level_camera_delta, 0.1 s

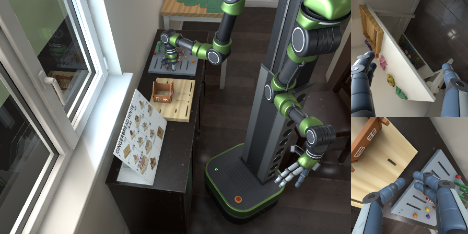R -112 1231 1467, -26 94 23, -57 -34 75, 16, tips 0 -17 145, 12 16 147, -12 16 147. L 389 1062 549, -55 73 -41, 69 67 28, 126, tips 0 75 145, 12 -74 147, -12 -74 147. Base. Camera 2161, -4 76 65, 100 5 0

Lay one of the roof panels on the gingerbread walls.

R517498570509460491501i500500500m500500500 L500500500500500500500 B500500500
